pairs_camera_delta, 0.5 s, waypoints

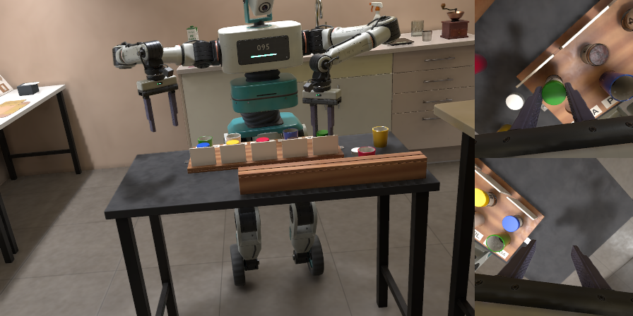R -256 -115 1629, 10 93 36, -84 27 -47, 74. L 312 -87 1694, 10 93 36, -84 -12 53, 47. Base. Camera 642, -10 -93 -36

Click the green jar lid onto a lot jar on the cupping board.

R: position x=+0 y=+0 z=+0 rotation rx=+0.0 ry=+0.1 rz=-0.1 | L: position x=+1 y=+6 z=+3 rotation rx=+0.1 ry=-0.1 rz=-0.1 grip=+15 | base forward=+0 left=+0 turn_left=-0.1
